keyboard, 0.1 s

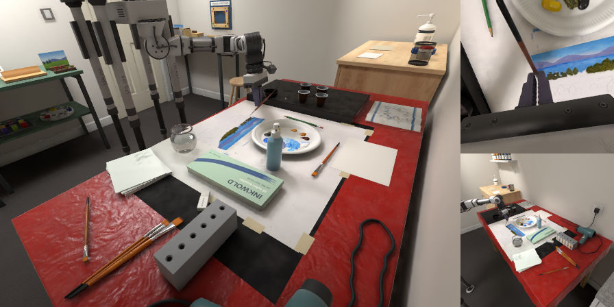R 100 345 866, 11 99 -10, -58 -2 -81, 5. Base. Camera 417, -2 56 83, 100 4 0

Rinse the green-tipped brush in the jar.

> x5
